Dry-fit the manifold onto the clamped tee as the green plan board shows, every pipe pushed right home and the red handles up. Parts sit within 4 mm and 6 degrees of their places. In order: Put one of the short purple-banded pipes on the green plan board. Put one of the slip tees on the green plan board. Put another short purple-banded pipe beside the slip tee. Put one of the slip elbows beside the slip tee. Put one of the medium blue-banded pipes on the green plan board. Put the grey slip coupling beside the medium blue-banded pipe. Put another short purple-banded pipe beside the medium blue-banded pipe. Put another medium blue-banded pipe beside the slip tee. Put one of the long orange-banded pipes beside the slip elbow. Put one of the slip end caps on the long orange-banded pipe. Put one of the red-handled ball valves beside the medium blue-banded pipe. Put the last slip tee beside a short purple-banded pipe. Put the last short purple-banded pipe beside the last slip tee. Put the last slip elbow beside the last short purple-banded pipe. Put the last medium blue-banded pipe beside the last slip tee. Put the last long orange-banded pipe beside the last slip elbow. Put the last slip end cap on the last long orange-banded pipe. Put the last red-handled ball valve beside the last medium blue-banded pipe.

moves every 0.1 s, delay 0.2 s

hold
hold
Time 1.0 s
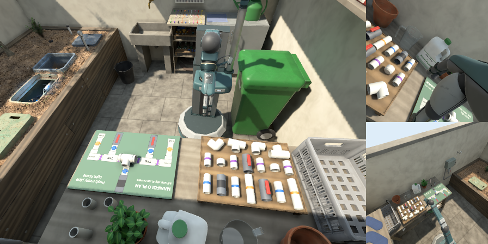C552 R525633376500600500484500401096t515488623i524605624m506606625e538623482

Ri501500500
Ri502500500m501500500
Rm502500500
Rm502500500
hold
Ri501500500
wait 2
R500499500
R500497500e500497500
R500493500e500493500
R500489500e500488501
R500486500e500485501
R500483500e500482501
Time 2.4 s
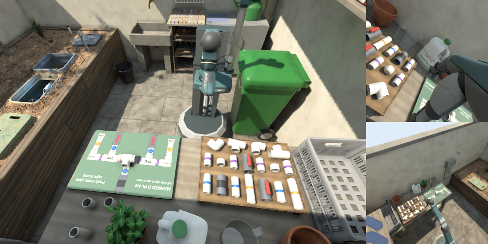C552 R525632376500600500484500401096t515488623i524605624m506606625e538622482

R500480500e500480500
R500477500e500479499
R500475500e499480497
R500473500e499482495
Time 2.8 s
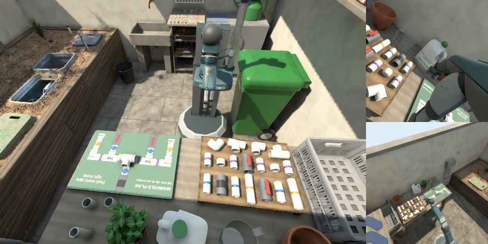C552 R525625376500600500484500401096t515488623i524605624m506606625e538615482

R499475500e499482496
R499478500e500480499
R500480500e500478501
R500479500e500478501
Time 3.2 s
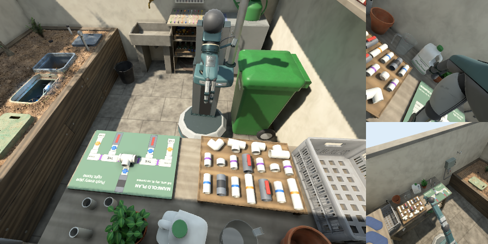C552 R525614376500600500484500401096t515488623i524605624m506606625e537607481

R500478500e500478500
R500478500e500478500
R500479500e500478501
R500479500e500478500
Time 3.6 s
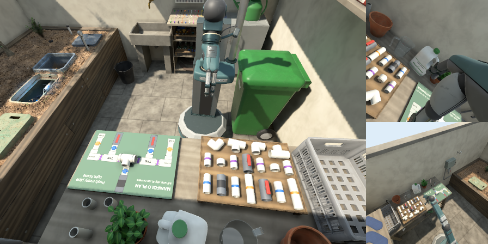C552 R525605376500600500484500401096t515488623i524605624m506606625e537598481

R500479500e500478501
R500478500e500479499
R500478500e500479500
R500479500e500479500
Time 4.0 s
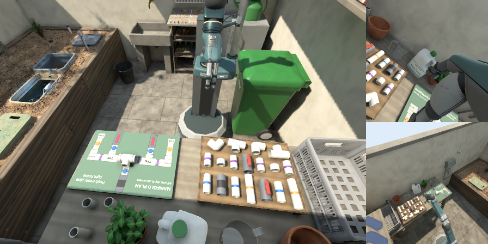C552 R525596376500600500484500401096t515488623i524605624m506606625e537589481

R500479500e500478501
R500478500e500479500
R500478500e500479500
R500479500e500478500
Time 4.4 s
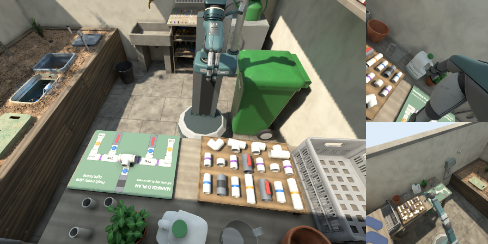C552 R525587376500600500484500401096t515488623i524605624m506606625e537580481

R500480500e500478501
R500480500e500478501
R500478500e500479500
R499478500e500479500
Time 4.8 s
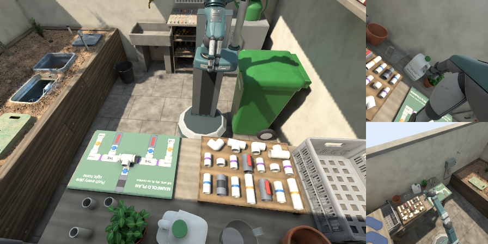C552 R525578376500600500484500401096t515488623i524605624m506606625e537571481

R499479500e500478501
R500479500e500477501
R500478500e500478500
R500477500e500479499
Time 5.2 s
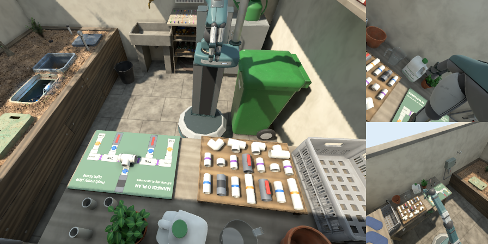C552 R525569376500600500484500401096t515488623i524605624m506606625e537562481

R500478500e500479500
R500479500e500478501
R500479500e500477501
R500478500e500477501
